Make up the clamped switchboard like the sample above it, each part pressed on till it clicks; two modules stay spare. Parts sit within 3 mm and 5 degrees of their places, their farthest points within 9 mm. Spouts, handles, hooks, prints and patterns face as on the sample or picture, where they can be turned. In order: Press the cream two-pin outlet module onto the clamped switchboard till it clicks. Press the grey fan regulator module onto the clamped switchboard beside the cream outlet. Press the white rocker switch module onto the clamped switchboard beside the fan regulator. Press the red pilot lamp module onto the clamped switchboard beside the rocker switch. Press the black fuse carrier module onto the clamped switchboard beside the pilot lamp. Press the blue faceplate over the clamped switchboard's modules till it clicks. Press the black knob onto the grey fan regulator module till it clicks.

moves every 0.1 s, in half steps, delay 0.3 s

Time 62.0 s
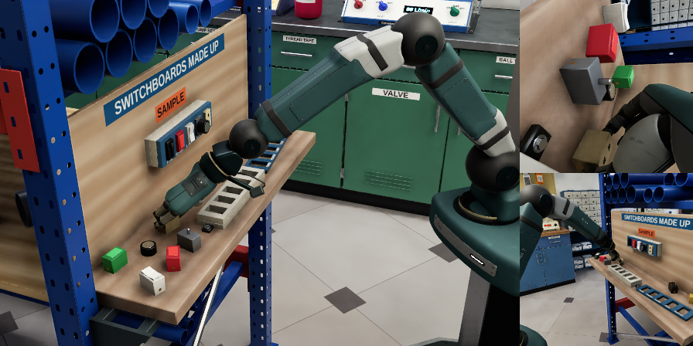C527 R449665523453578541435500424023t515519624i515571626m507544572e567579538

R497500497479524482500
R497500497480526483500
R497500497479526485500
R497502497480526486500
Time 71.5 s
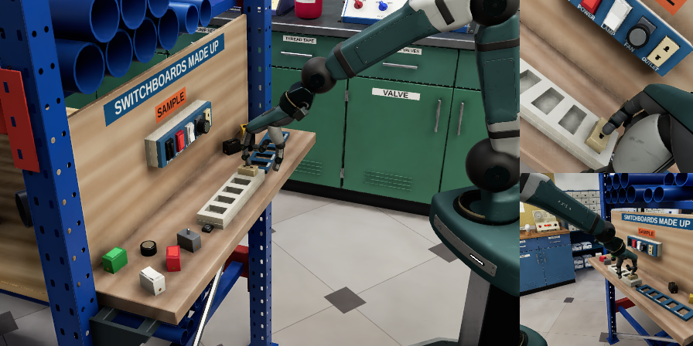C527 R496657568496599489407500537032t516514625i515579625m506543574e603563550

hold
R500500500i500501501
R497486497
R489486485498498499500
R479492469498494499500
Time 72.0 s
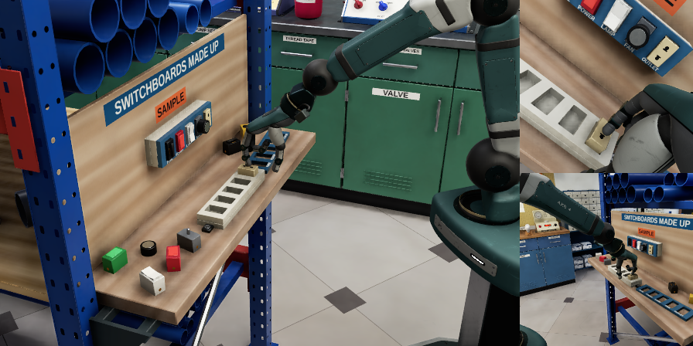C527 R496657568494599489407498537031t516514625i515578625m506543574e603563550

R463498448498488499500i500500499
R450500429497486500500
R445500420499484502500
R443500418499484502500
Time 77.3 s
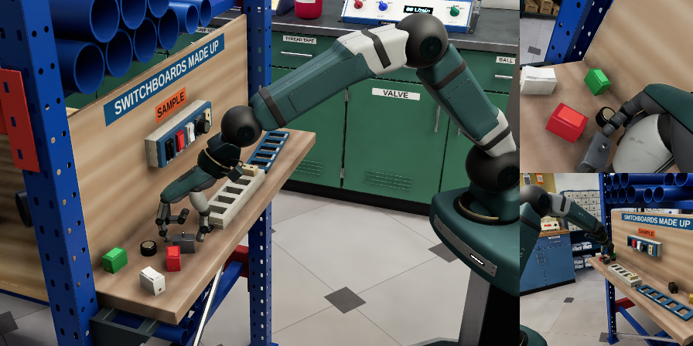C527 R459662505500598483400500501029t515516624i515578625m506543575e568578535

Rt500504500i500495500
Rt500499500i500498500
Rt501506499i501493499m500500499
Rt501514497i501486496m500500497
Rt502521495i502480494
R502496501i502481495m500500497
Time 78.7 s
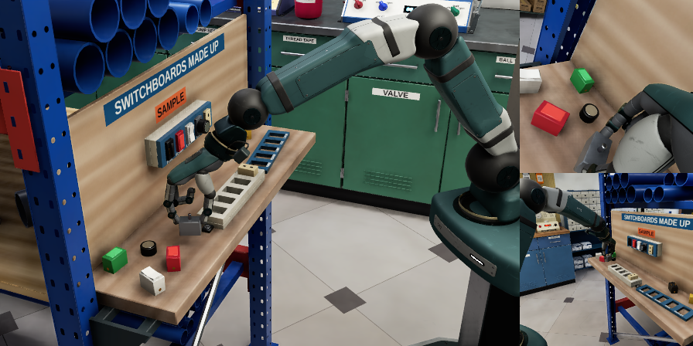C527 R463655513499598483400500505021t515521624i516571625m506543568e574574539

R543500601501518498500m500501498
R543500601500520500500
R544500603500520500500
R543500598501520498500
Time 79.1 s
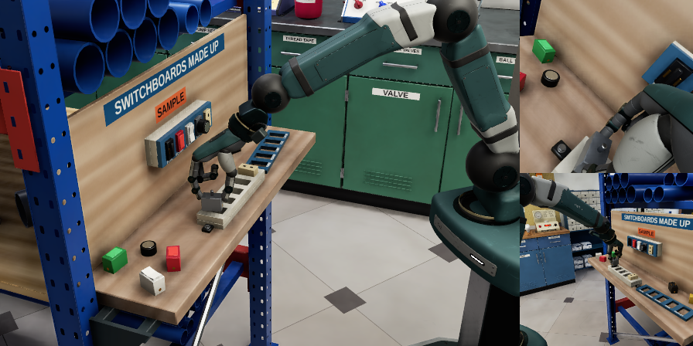C527 R472655533497598483402500518021t515521624i516571625m506544565e584569545

R533500579501516498500
R524500559501512498500
R513500534
hold
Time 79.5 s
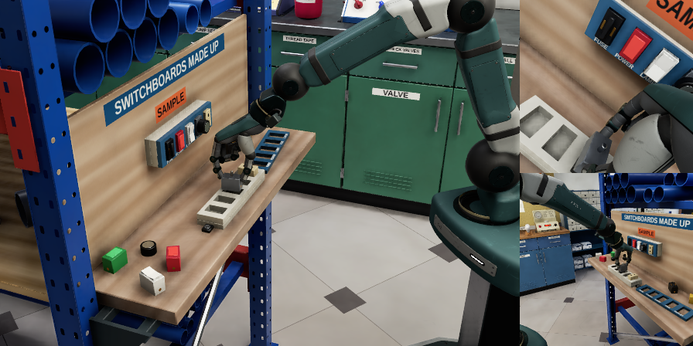C527 R481655554494598483405500532021t515521624i516571625m506544564e592566549

hold
hold
hold
R500500500
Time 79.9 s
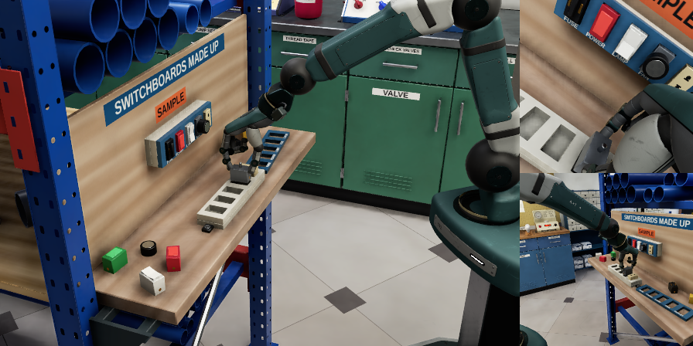C527 R484655561494599484407500537021t515521624i516571625m506545564e594565550

R500502500497504500500
R500504503493510502500
R500506503493512502500
R502508501
R500512500
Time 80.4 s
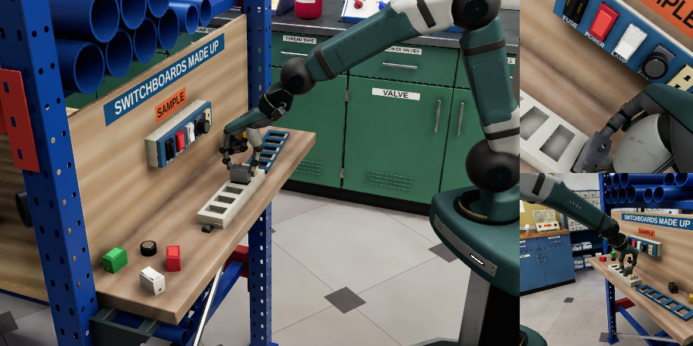C527 R484655561494598483407501538021t515521624i516571625m506545564e594565550

R500514500500500500500
R500516500
R498522499
R498524499
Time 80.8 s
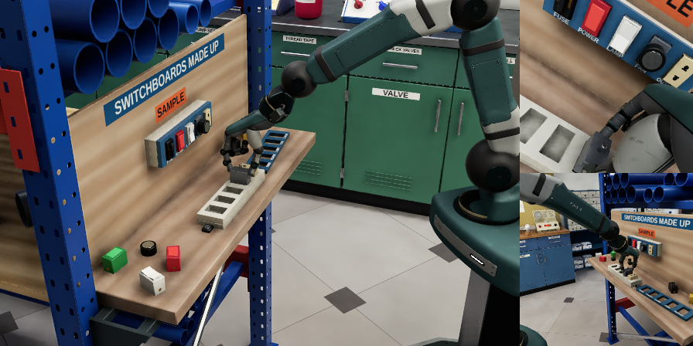C527 R484656562492598480409501543021t515521624i516570625m506545564e594565550

hold
hold
R498510499t502525494i502478494m500501499
R498510499500500497500t503533489i503470489
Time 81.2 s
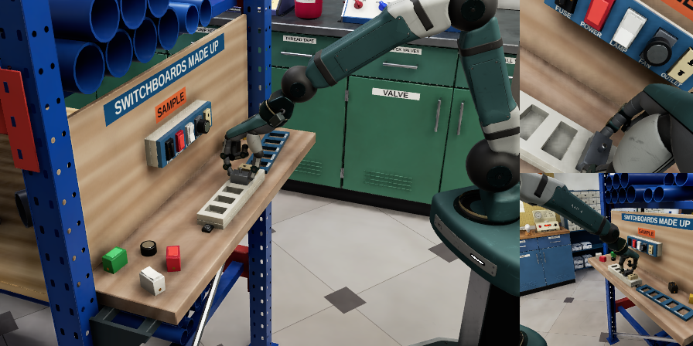C527 R484659562492598480410501543021t515521624i516570625m506545564e593566550

R500522500t503534489i504469489
R500534500t504535488
R500536500i506468488
Rt503534489
hold
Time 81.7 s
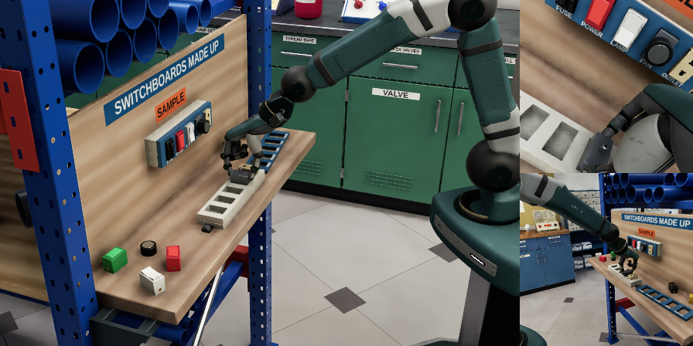C527 R484659561492598480409501543021t515521624i514570624m506545563e592566550

R502526501
Rt502527492i504475492
R502522501t501509498i502491498
R502520501t500499500i500501500
R500516500t500497500i500503500
R500510500t500495500i500505500
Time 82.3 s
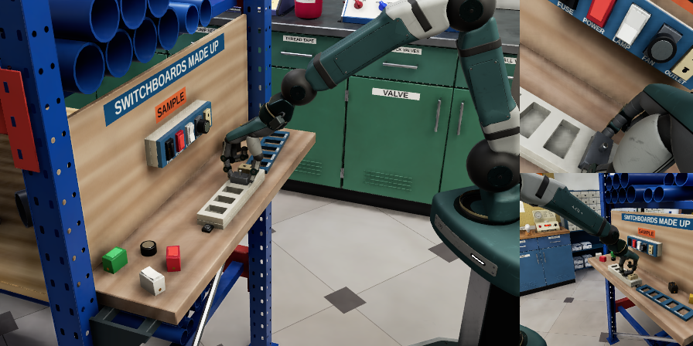C527 R484660561492598480409501542021t515521624i514570625m506545563e592566550

R500502500t500494500i500509501m500499505
R500496497i500510501m500498507
R498484493500498500500t500498501i500509501m500498507
R494470482500494500500i500502501m500500506
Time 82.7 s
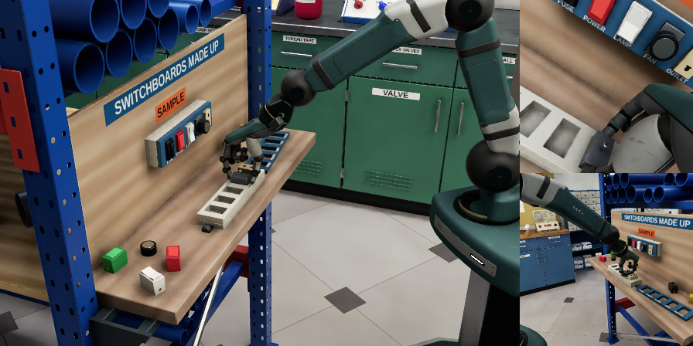C527 R484661561492598480410501543026t515518624i515572624m506545563e591566551

R483474452503484500500i500499500m500500505
R473486420506474500500t500501500
R467496402507470498500i500498500
R468498398506470500500
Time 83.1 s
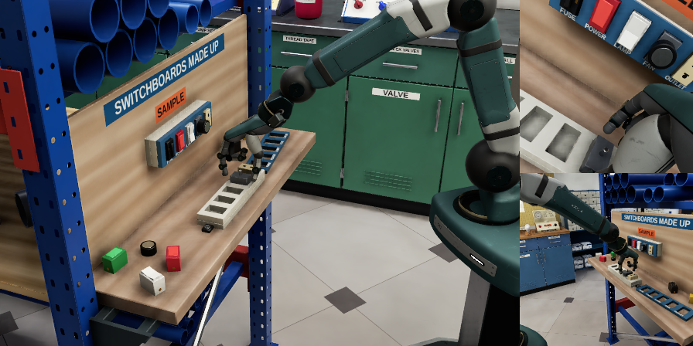C527 R483657560493598480409501541034t515513624i515582625m506543571e593566550

R467500396506470500500
R468500395506472500500
R467500394506472500500
R468500395507472501500
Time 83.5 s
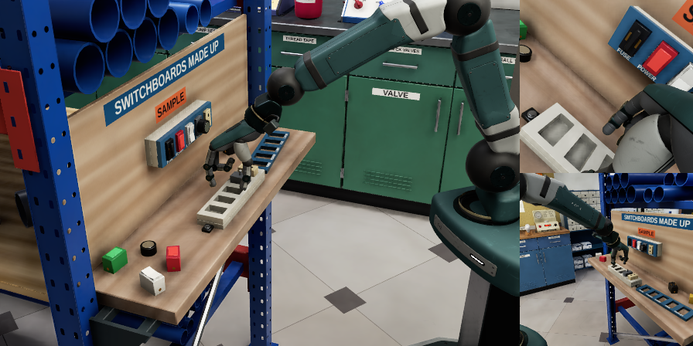C527 R477655542497599484402501522032t515514624i515579626m506543574e588567547

R468500395506472502500
R470502396506474502500
R470500396506474502500
R468500395506474502500
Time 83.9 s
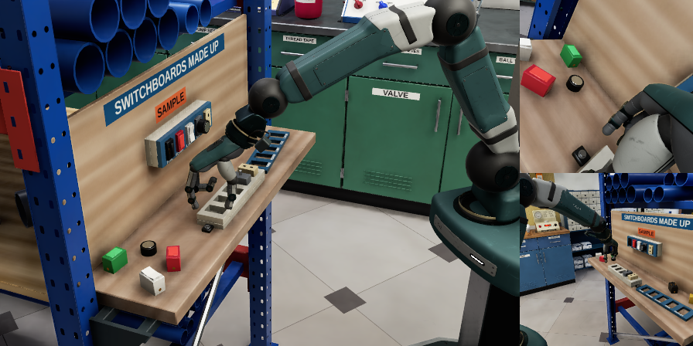C527 R470655520501599489400501500032t515514624i515579626m506543574e580571541

R468500395506476502500
R470502396506476502500
R470500399506478502500
R472502403506480502500
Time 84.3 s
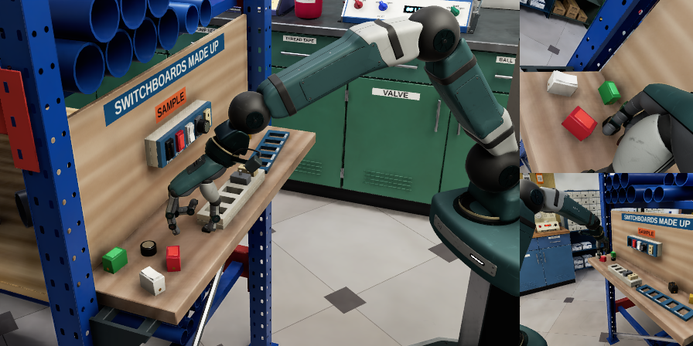C527 R463655499501600494402500481032t515514624i515579626m506543574e571576534

R479506425503484503500
R487510450502490501500
R494506476
R499502492499498502500
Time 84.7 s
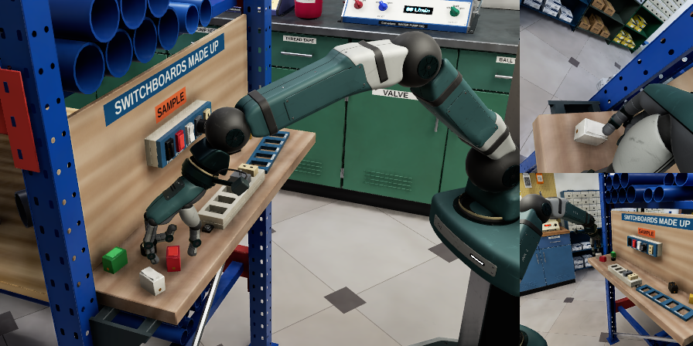C527 R457656478501600499407501464032t515514624i515579626m506543574e562586525

hold
hold
R497516500500500500500
R497532500
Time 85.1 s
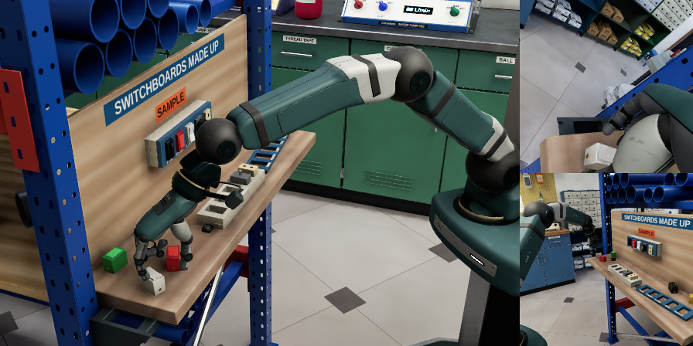C527 R455657471501600500408501460032t515514624i515579626m506543574e559589521

R497536500
R502532501
R510520506
R521506512
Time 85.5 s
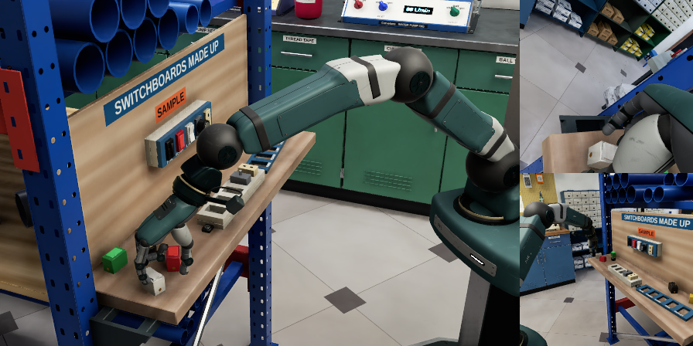C527 R455660471500600500408500460032t515514624i515579626m506543574e559590521

R528498516
R529500519
R525500521500502500500
R520498520
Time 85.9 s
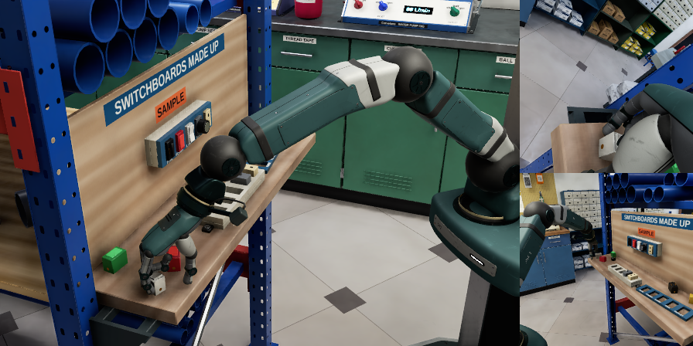C527 R457665473500600500408500460032t515514624i515579626m506543574e560589522

R511496512
R503492503
R500476500
R500460500498502499500
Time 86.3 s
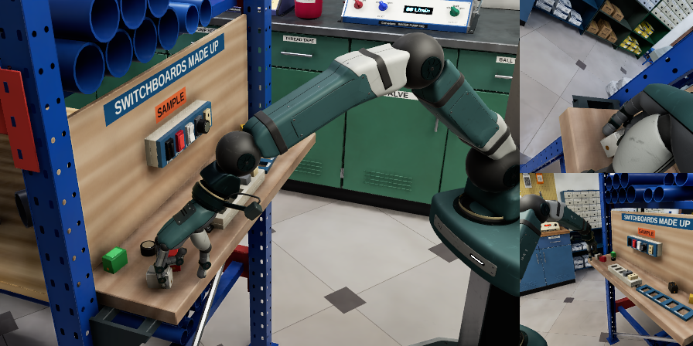C527 R462664477500600500408500461032t515514624i515579626m506543574e564584524

R492454504494508498500
R481460505490516497500
R474476507485524496500
R470492508483528496500
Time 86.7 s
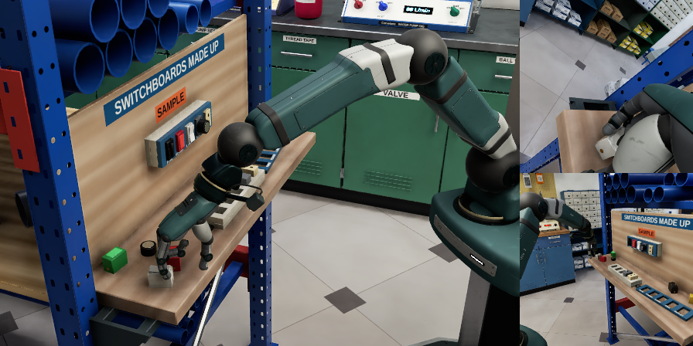C527 R462660477500600500408500461032t515514624i515579626m506543574e566582525

R467500509480530496500
R468504510481528497500
R475512508484522497500
R483520504488516498500
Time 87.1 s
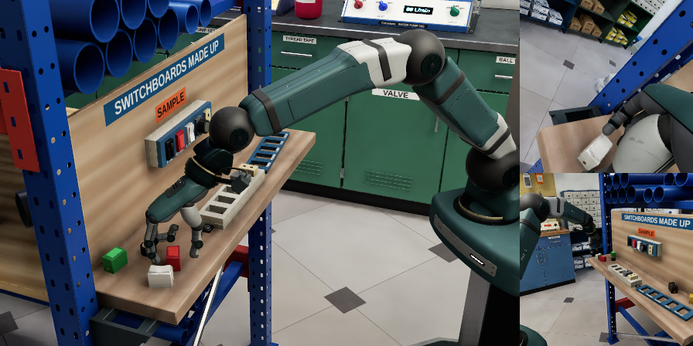C527 R458654478502599490403500476032t515514624i515579626m506543574e564584526

R490516502
R497506503
hold
hold
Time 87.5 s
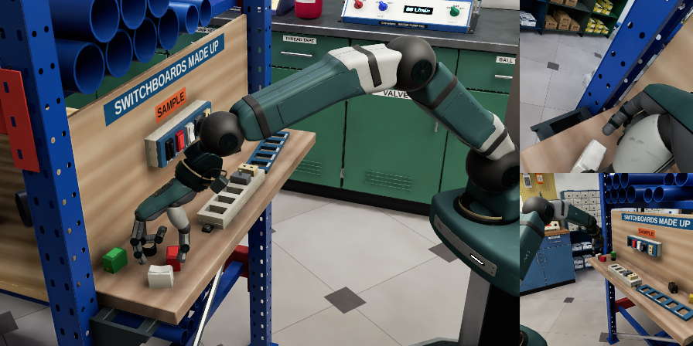C527 R452656479502597478400500493032t515514624i515579626m506543574e561586526

R497510500500500500500i500499500
R496520502t500505500i501495500m500500499
R496524502t499500500i500499500m500500501
R499522502t500501500
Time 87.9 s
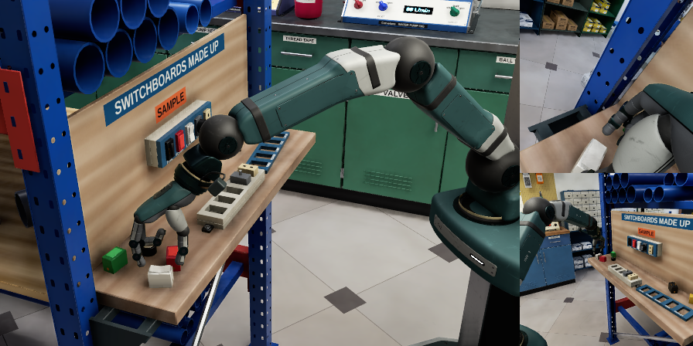C527 R452657479501597477400500494032t515514624i515579626m506543574e561587526

R500514503t500499500m500500501
hold
R500500500
hold
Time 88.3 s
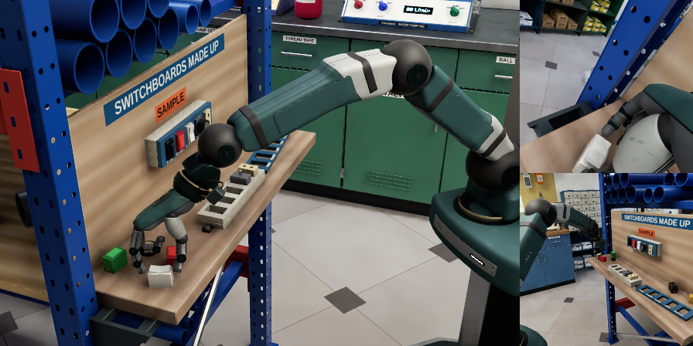C527 R451662479501597477400500494029t515516624i515577626m506543575e559588526

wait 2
Rt500505500i500494500
hold
Rt500505500i500494500
Rt500504500i500494500
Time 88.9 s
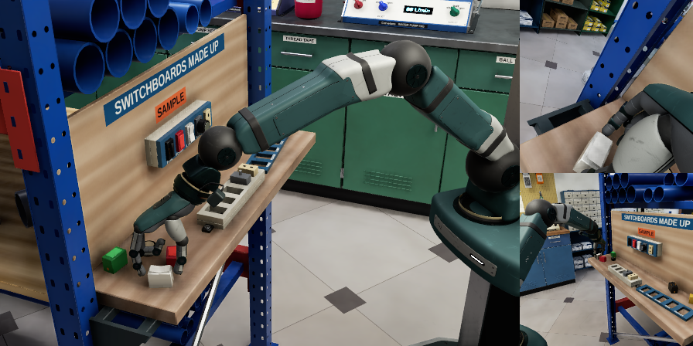C527 R451662479501597477400500494029t515516624i515578626m506543575e559588526

Ri500494499m500500499
Rt501511498i502487497m500500497
Rt502520495i503481494
Rt502522494i503480494m500500497
R500488500t501523494i502479494m500500497
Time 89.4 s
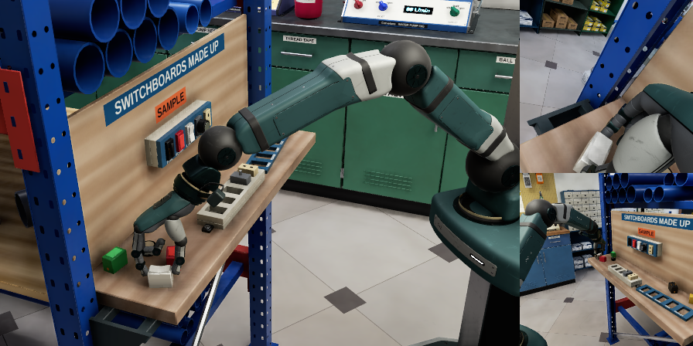C527 R451662479501597477400500494023t515520625i515572626m506543574e559588526

R500468500m500500497
R507450514500502500500t502522495m500500497
R515440538500506500500m500500497
R526448566500508500500
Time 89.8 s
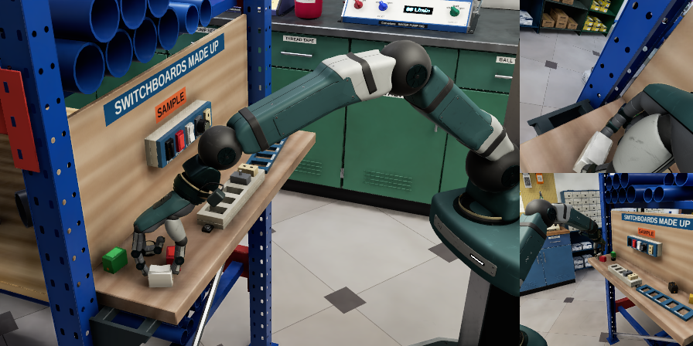C527 R451662479501597477400500494021t515521624i516570625m506543571e559588526

R536472585500512500500m500500497
R540492596500514500500
R540498602501514498500m500500497
R539500603501516498500
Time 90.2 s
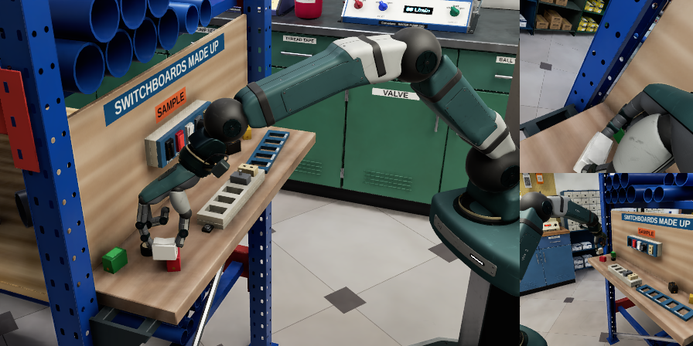C527 R454651487500597477400500498021t515521624i515570625m506543567e565582530

R540500602501516498500
R542500603501518498500m500501499
R540500604501518498500
R539500603500518500500
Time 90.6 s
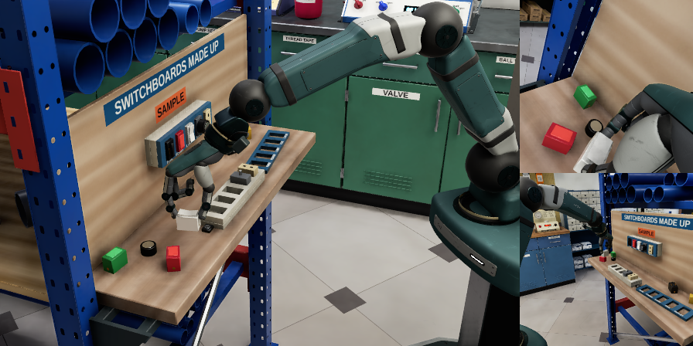C527 R463649507498597477400500509021t515521624i514570625m506544564e576573538

R539500603500518500500
R540500604501520498500
R539504603501520498500
R531514584501516498500
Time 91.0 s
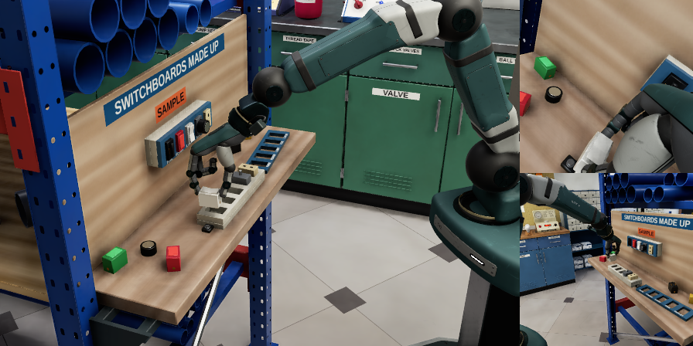C527 R471650529495597477402500522021t515521624i514570625m506544563e586568544

R519526552501510498500
R508528525
R502516510
hold
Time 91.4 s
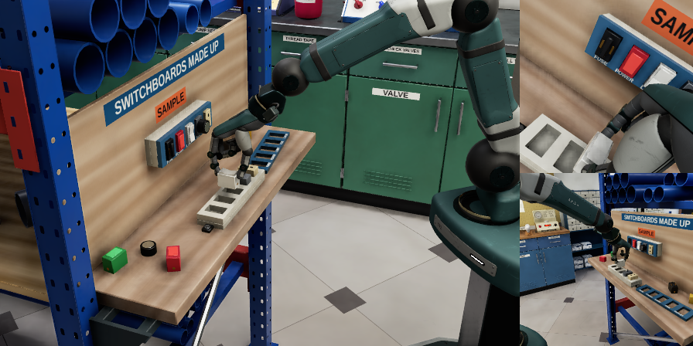C527 R479651548492597478406500535021t515521624i514570625m506544563e593566548

R500500503
hold
hold
R498502499504494498500
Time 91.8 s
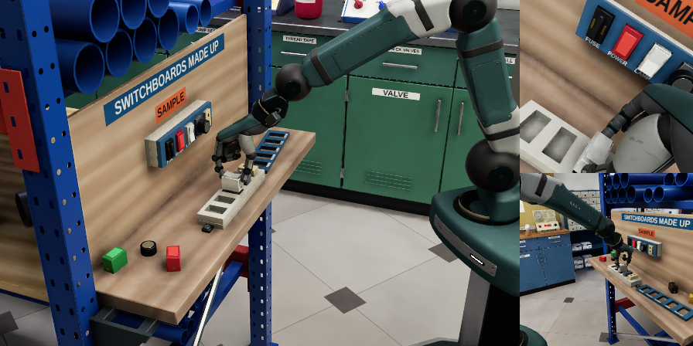C527 R480654551492597479407500537021t515521624i514570625m506544563e592566549

R497506497507490498500
R498508499507492498500
R500508500t501522494m500501500
R500512500
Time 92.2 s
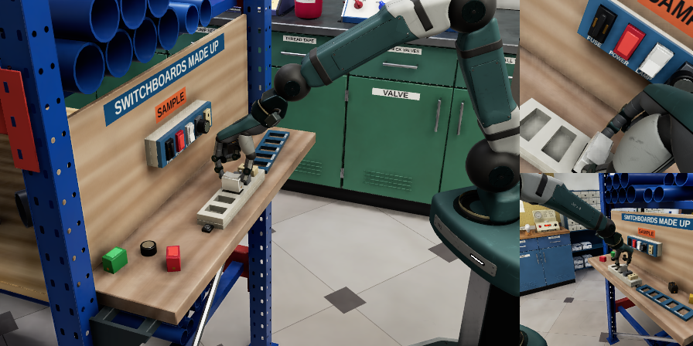C527 R480655551493598481406500534021t515521624i514570625m506544563e592566549

R500516500
R500520503
R500524503
R499522502
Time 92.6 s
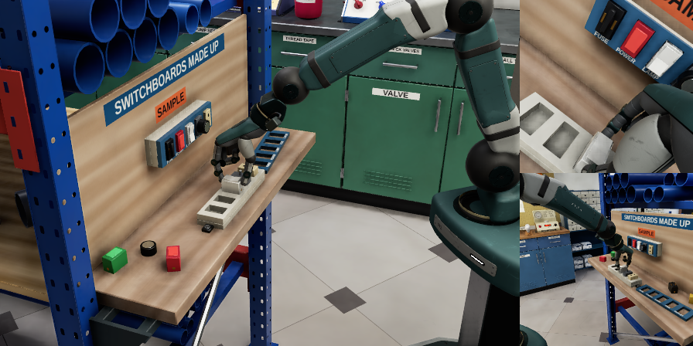C527 R480657551494598482405500532022t515521624i514570625m506545563e590566549

hold
hold
R500510500500500497500t502532490i505472490
R502508501t502536488i505468488
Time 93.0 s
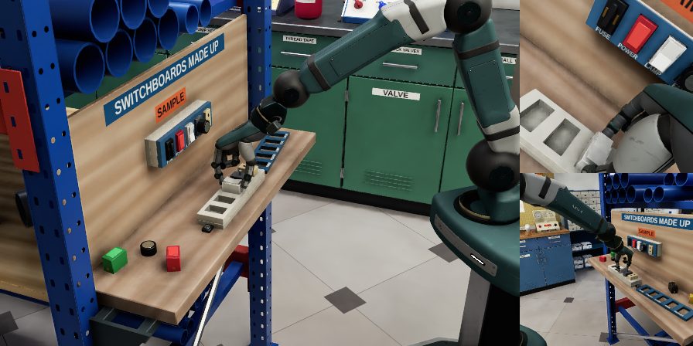C527 R480659552494598482405500532022t515520624i515570625m506545563e589567549

R502522501
R500534500i502467487
R500536494t500536488
hold
R500526497
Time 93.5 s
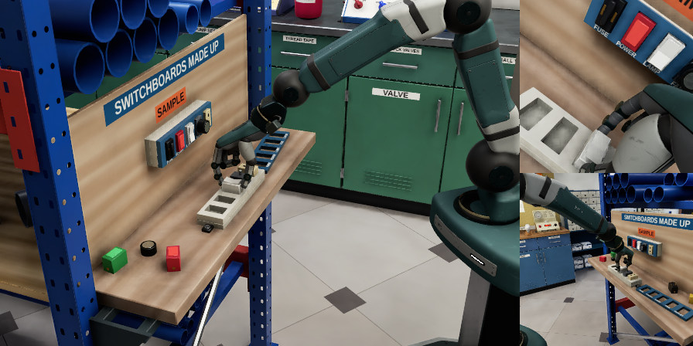C527 R480659553494598482405500533022t519520624i523569625m506545563e589567549

hold
Rt502527492i503474491
R500522500t501509498i501491498
R500518500t500499500i500501500
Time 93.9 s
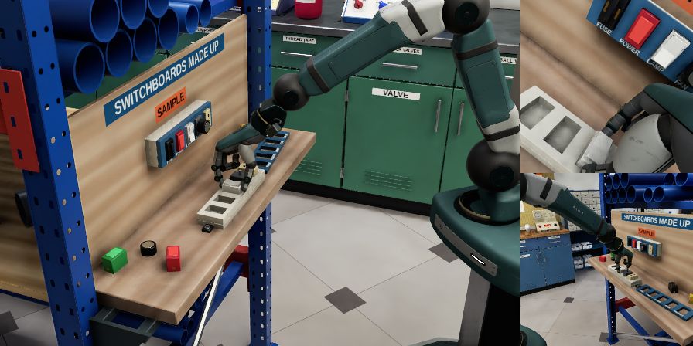C527 R480660552494598482405500532021t516521624i516569625m506545563e588567549

R502514501t501497500i501503500
R502510501t501496500i501505500
R502502501t500494500i500509500m500499505
R498496499i499510501m500498507
R493486489501496498500t499498501m500498507
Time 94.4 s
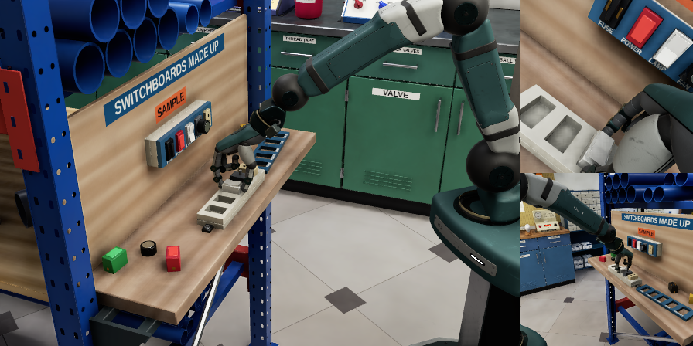C527 R480661552495598482405501532025t516518624i516571625m506545563e588567549

R491478474503490500500i499501500m500500506
R481482442506482500500m500500504
R468490413506472500500m500500503
R463498398508468499500t500501500
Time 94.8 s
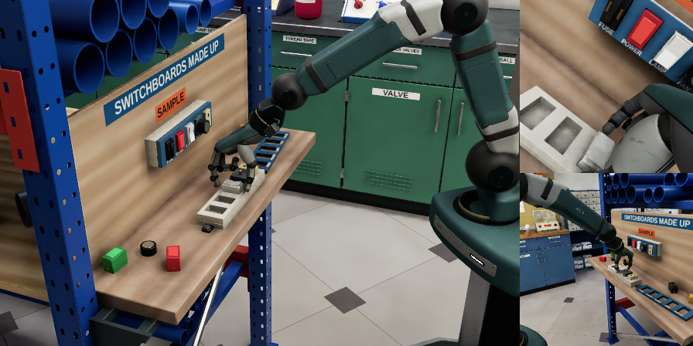C527 R480660551495598483405501531034t516513624i516581625m506543569e589567549

R462500393508468499500
R463500391507470501500
R464500394507470501500
R464500394509470502500
